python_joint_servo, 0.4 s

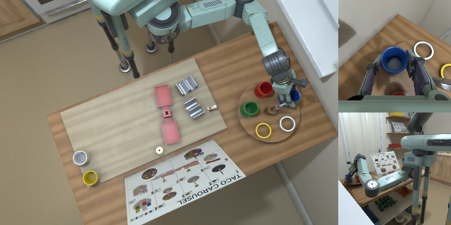R joints -77 82 67 113 122 90 -52, 772 247 104, 60 26 -76, 41 -91 1, 55. Torso joints 621. Base. Camera 646 -304 1120, -13 11 -99, 62 78 0
arm.servo_j([-1.348, 1.435, 1.173, 1.980, 2.128, 1.571, -0.904])
arm.gripper.move(0.055)
torso.move(0.621)
base.move(0.000, 0.000, 0.000)

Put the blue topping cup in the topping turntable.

arm.servo_j([-1.359, 1.409, 1.204, 1.997, 2.159, 1.554, -0.912])
arm.gripper.move(0.047)
